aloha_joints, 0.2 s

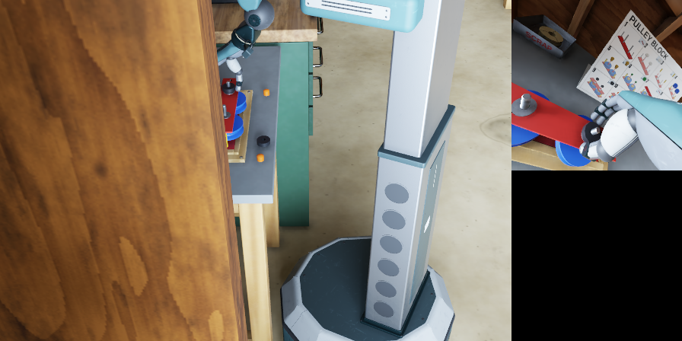R joints -9 73 125 -51 0, 413 73 950, -7 -1 -100, 99 16 -7, 44, tips 15 17 124, 24 77 126, 6 77 125. Torso joints 966. Base. Camera -408 1299 1847, 40 -66 -63, -87 -48 -6
[-0.161, 1.271, 2.184, -0.891, 0.005, 0.46, 0.015, 0.017, 0.124, 0.024, 0.077, 0.126, 0.006, 0.077, 0.125, 0.966, 0.000, 0.000, 0.000]

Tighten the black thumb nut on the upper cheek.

[-0.166, 1.272, 2.184, -0.890, 0.009, 0.46, 0.015, 0.018, 0.125, 0.024, 0.077, 0.126, 0.006, 0.077, 0.125, 0.966, 0.000, 0.000, 0.000]
